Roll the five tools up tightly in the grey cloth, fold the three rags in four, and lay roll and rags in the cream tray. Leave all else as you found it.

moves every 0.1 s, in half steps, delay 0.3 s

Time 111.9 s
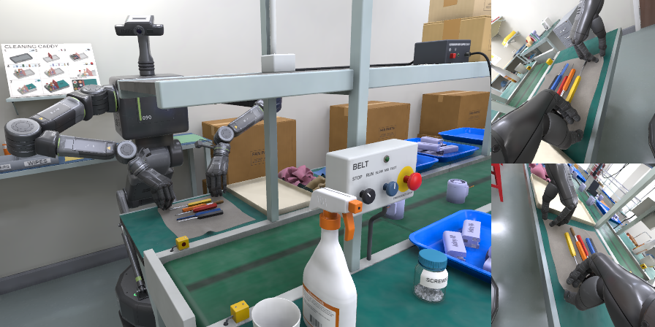C516 R422614524503600499597497477009t514531626i521554626m504556626r487556622l473557609e325546507 L465614549500600497524503597012t514474625i521448626m504445626r487445622l472443609e526536622

Rm500494500r500495500l500495500 Lt501491499i500501500m500505500l501504500
Rt501510499r500496500 Lt501491499
Rt501510499 Lt501491499
R502508496t501510498 Lt501492500
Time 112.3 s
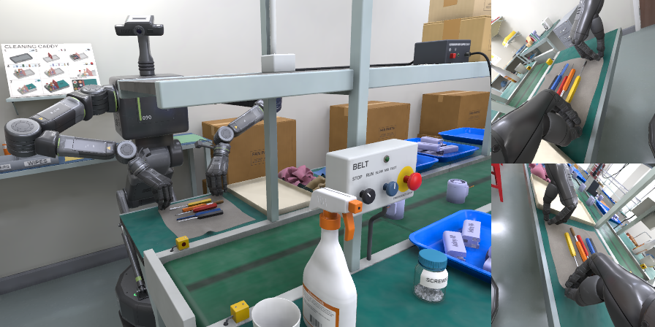C516 R422614524503600499597497477000t514536626i521548625m504549626r487550622l472551609e325546507 L465614549500600497524503597000t514468625i521453624m504452625r487452622l472450609e526536622

Rt501509497m500499499 Lt500492500
Rt501512495i500496498m501497498 L502508496t500491499
Rt502515495i499494498m501496498 Lt501489499
R504506497 Lt501489497i499503499m500502499
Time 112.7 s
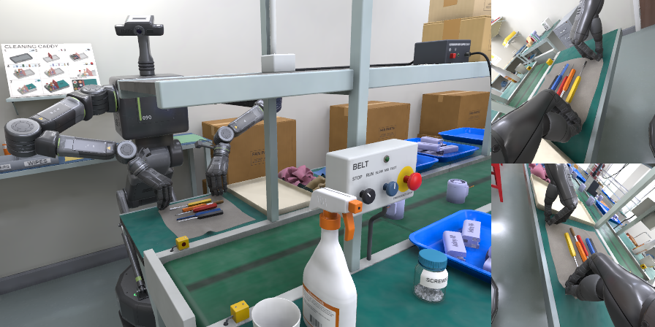C516 R423614524503600499597497476000t515540626i521549625m504547626r487547622l472549609e325546507 L465614549499600497524503597000t514463626i521452625m504453626r487453622l473451609e526536622

Lt502485495i499506498
Rt502513495 L502508496t502482494i499507497m501503498
R502506496
hold
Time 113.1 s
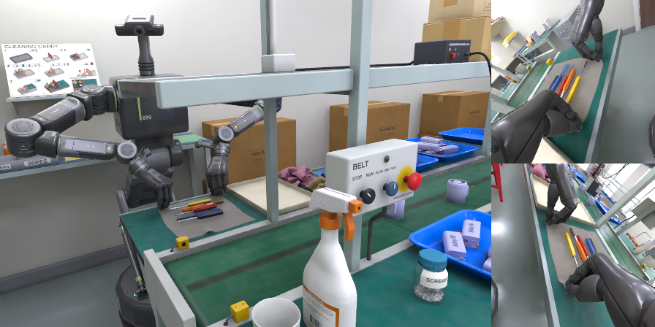C516 R423614524504600499597496476000t514541625i521549625m504546625r487547622l472549609e325546507 L465614549499600497524503597000t514461626i521452625m504454625r487453622l473451609e526536622

L501508498
R503506499
R504506497 L501506498
hold
hold
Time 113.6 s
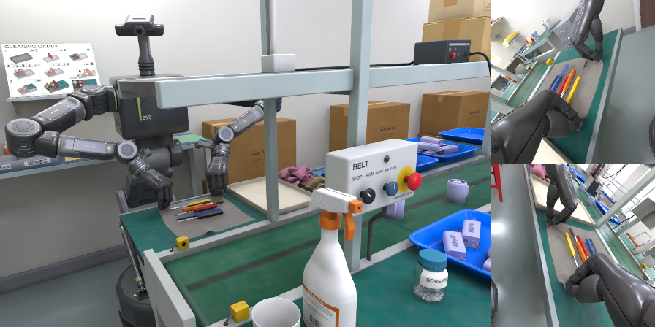C516 R423614524504600499597496476000t514541625i521549625m504546625r487547622l472549609e325546507 L464614548499600497524503597000t514458625i522451625m505454625r487453622l473451609e526536622

hold
L501508498
hold
hold
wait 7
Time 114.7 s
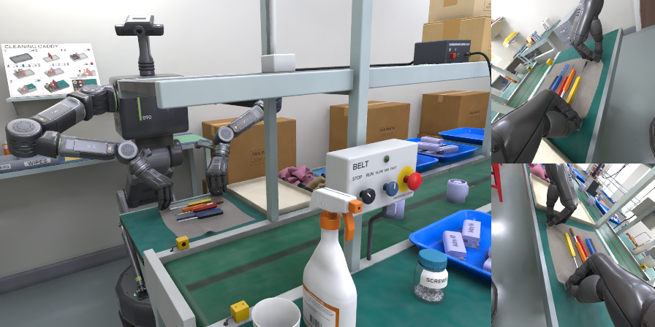C516 R423614524504600499597496476000t514541625i521549625m504546625r487547622l472549609e325546507 L464614548500600497524503597000t514458625i521451625m505454625r487453622l473451609e526536621

hold
R501504498t503518493i499491496m500496497 L501504498t503480493i498510496m500503499
R501500498t503520492 L501502498t503479492i498511495m500504498
R501496498 L502498496
R501492498 L501492498
R501488498t503518493 L501488498
R500486500i499489496 L499486502
R500484500 L499486502
R500486500 L500486500
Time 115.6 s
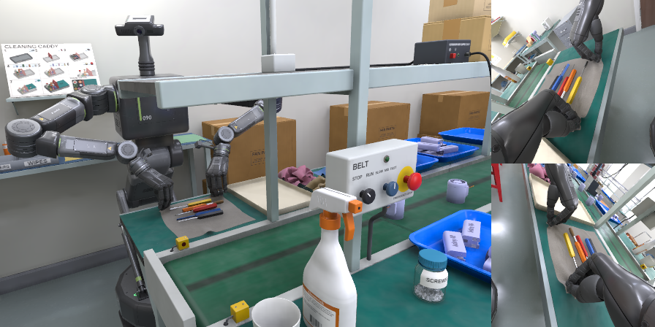C516 R424613523503600500597497476000t514543624i521550625m504547625r487547622l472549609e325546506 L465613547499600497524503597000t514457625i520450626m504454625r487453622l473451609e526536621

R501486498 L501486498
R500488500 L500488500t501500500i501500500m500495501r500496500l500496500
R500490500 L499490502
R500492500t501499500i501500500m500503500r500504500l500504500 L499492502t501500499m500496500
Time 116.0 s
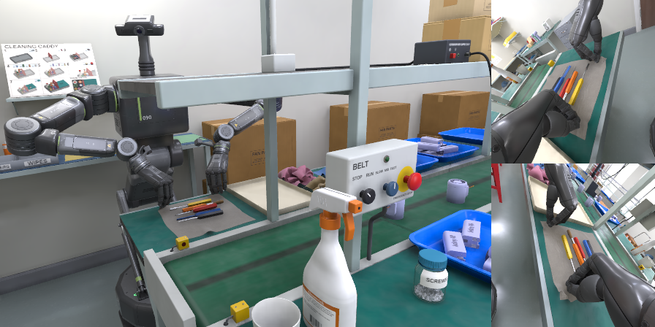C516 R424611523504600499597496476000t514544624i521550626m504547625r487547622l472549609e325544506 L465611547499600497524503597000t514457625i520449626m504454625r487453622l473451609e526534622

Lt500497499i500503499
R499496502t501502500i500499500r500503500
Rt502506499i499498499 Lt501495499m500501500
Rt501504499i499499499 Lt501496499m500501500
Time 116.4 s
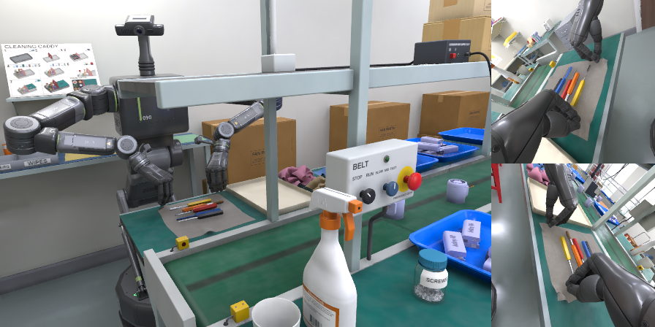C516 R424609523504600499597496476000t514542624i521550626m504548625r487549622l472551609e325543506 L465609547499600497524503597000t515458625i521448626m504450625r487449622l473447609e526533622

hold
Lt501497499
Rt502504499i500497499
hold
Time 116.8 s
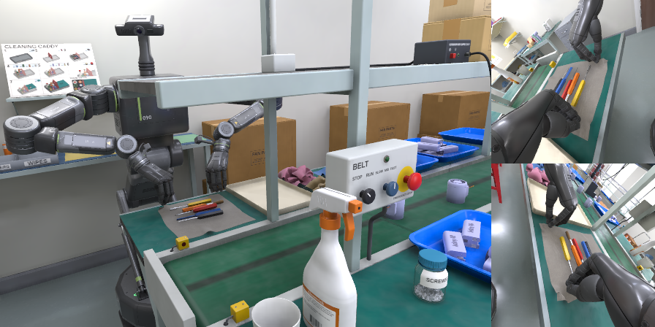C516 R424609523504600499597496476000t514543625i521552626m503550625r487551622l472553609e325543506 L465609547499600497524503597000t514458625i521448626m504450625r487449622l473447609e526533622

hold
hold
Rt501503498i500497499
hold
Rt501503499m501499499
Rt501504499
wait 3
Li500502499
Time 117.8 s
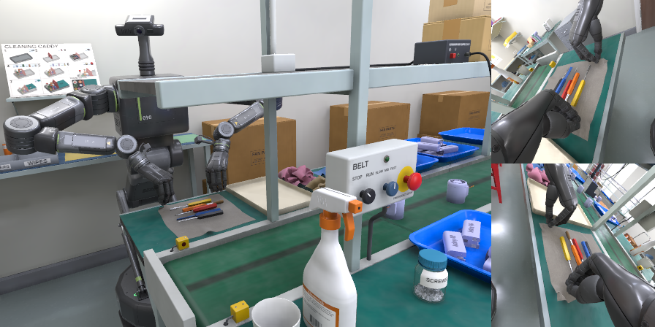C516 R424609523504600500597496476000t514543624i522552626m504550625r487551622l472553609e325543506 L465609547499600497524503597000t514458625i522448626m504450625r487449622l473447609e526533622

hold
hold
hold
hold
hold
Rt501503499
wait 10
L498506499
Ri500498500 L496514498t500501499i500498500m500496500r500496500l499496500
L498512499t500514500i500487501m500484502r500485501l498489501
Ri500498499 Lt500525500i501474501m499472502r500474501l499479501
Rt500502499m500499500 L499500502t500525500i499475500m500481500r501480500l500479500
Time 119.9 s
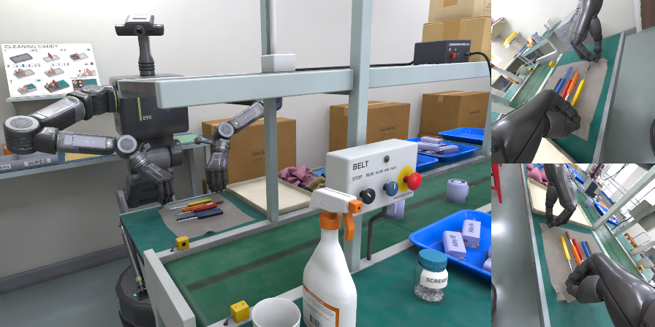C516 R424609523504600500597496476000t514543624i522552626m504550625r487551622l472553609e325543506 L465610547499600497524503597000t515458625i522448626m504450625r487448622l472447609e526534621

Rt500503499 Lt500516499i499486498m500486498r501490499
L499498502i499496499r500494499l501491499
hold
hold
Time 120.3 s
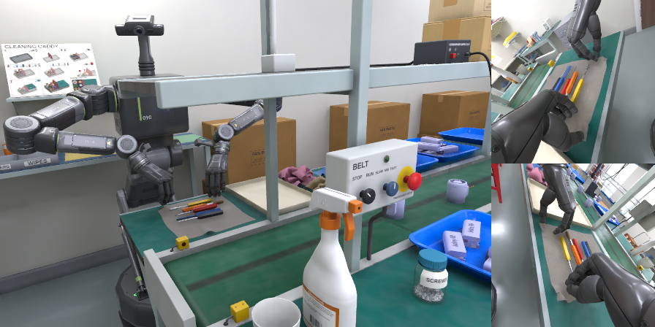C516 R424609523504600500597496476000t514543624i522552626m504550625r487551622l472553609e325543506 L464611547499600497524503597044t514483625i521422626m504425626r488425622l471424610e526535621

hold
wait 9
L499504502
L499510502
L499514502
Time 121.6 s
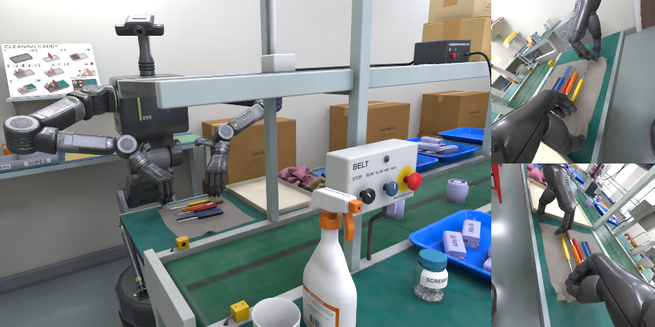C516 R424609523504600500597496476000t514543624i522552626m504550625r487551622l472553609e325543506 L465611547499600497524503597048t514485624i521422626m504421625r487421622l472419610e526535621

Ri499497499 L497514501
L497508501
hold
Lt501499501
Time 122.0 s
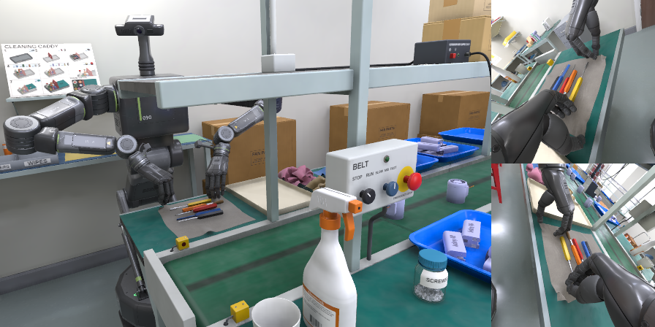C516 R424609523504600500597496476000t514543624i522552626m504550625r487551622l472553609e325543506 L465614547499600497524503597048t514485624i521422626m504421625r487421622l472419610e525537621

hold
Lt502499501
Ri500498499 Lt501494500i500506500m500505500r500506500l500504500
Lt501489500m500510501l500510500
Li500506500m500506501r500506500
L500504500t501494500i500505500m500505500r500506500l501503500
Lt501493500l501502500
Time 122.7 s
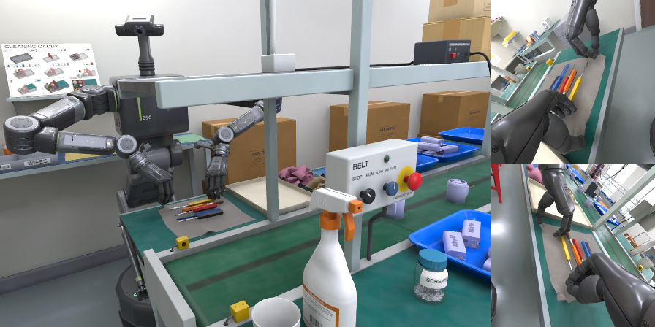C516 R424609523504600499597496476000t514543624i522552625m504550625r487551622l472553609e325543506 L464614547499600497524503597045t514485625i521425626m504424625r487424622l472422610e525537621

Lt501494499i500503499m500503499r500508500l500505500
Lt502487497i500506498m500505499r500507500l500507500
Lt502481496i500509498m500506499
Rt501504499 Li500507499
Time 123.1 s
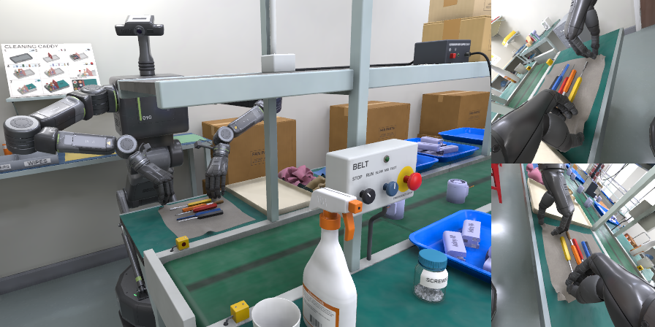C516 R424609523504600499597496476000t514543624i522552625m504550625r487551622l472553609e325543506 L464614547499600497524503597034t514480625i521431626m504431625r487431622l473428610e525537621

Lt501492498r500502500l500503500
Lt500500501m500502500r500504500l500504500
Lt499504502i500499501
Lt499505502l500503500
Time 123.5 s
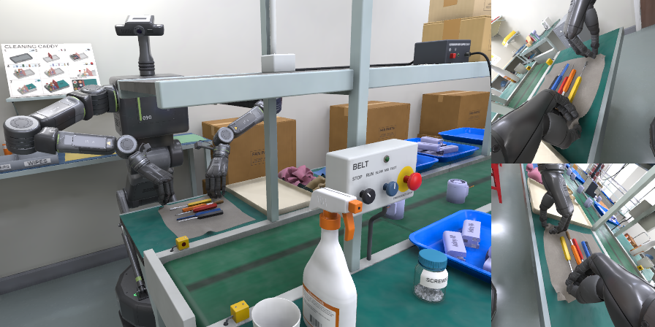C516 R424609523504600500597496476000t514543624i522552625m504550625r487551622l472553609e325543506 L464614547499600497524503597009t516463621i521440624m504436624r487437622l473435610e525537621

Lm500502501r500502500l500503500
Lt500499500i500502500m500503500r500502500
Lt500492498i499506499m500504499r500502500
Lt501489497i499507498m500505499r500502500l500501500
Lt501490497i500506498m500504499r500502500l500502500
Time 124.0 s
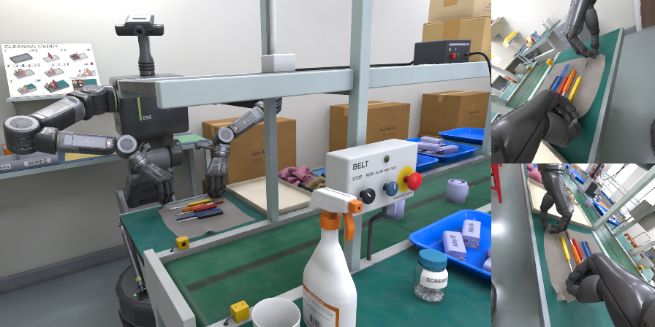C516 R424609523504600499597496476000t514543624i522552625m504550625r487551622l472553609e325543506 L464614547499600497524503597010t516464623i521439625m504438625r487441622l472440610e525537621

Lt500496499i500504499r500503500l500503500
Lt500499500i500503500
Lt500502501i500502500m500501500
Lt500504501i500501500m500500501r500502499l500501499
